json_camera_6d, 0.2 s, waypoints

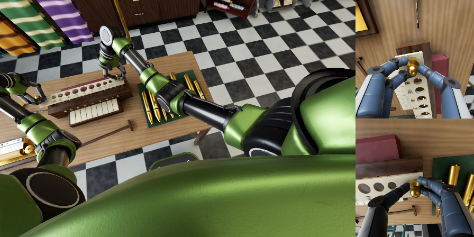R -325 -226 743, 0 37 93, 95 -29 12, 13, tips 0 -16 144, 12 13 145, -12 14 145. L -694 -105 693, 0 38 93, -6 -92 38, 7, tips 0 13 142, 12 -19 146, -12 -2 142. Base. Head -16 68. Camera 751, 0 -37 -93
{"right": {"position": [-0.325, -0.226, 0.743], "rotation": [-0.315, -0.881, 0.353, 0.949, -0.291, 0.120], "gripper": 0.013, "thumb": [0.000, -0.016, 0.144], "index": [0.012, 0.013, 0.145], "middle": [-0.012, 0.014, 0.145]}, "left": {"position": [-0.694, -0.105, 0.693], "rotation": [-0.998, 0.056, -0.020, -0.059, -0.925, 0.376], "gripper": 0.007, "thumb": [0.000, 0.013, 0.142], "index": [0.012, -0.019, 0.146], "middle": [-0.012, -0.002, 0.142]}, "base": [0.000, 0.000, 0.000], "head": [-0.280, 1.190]}

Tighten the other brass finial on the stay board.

{"right": {"position": [-0.324, -0.226, 0.741], "rotation": [-0.303, -0.885, 0.353, 0.953, -0.280, 0.116], "gripper": 0.000, "thumb": [0.000, 0.009, 0.131], "index": [0.012, -0.004, 0.137], "middle": [-0.012, -0.006, 0.135]}, "left": {"position": [-0.696, -0.105, 0.692], "rotation": [-0.998, 0.058, -0.019, -0.061, -0.926, 0.372], "gripper": 0.000, "thumb": [0.000, -0.005, 0.133], "index": [0.012, 0.004, 0.137], "middle": [-0.012, 0.001, 0.141]}, "base": [0.000, 0.000, 0.000], "head": [-0.280, 1.190]}
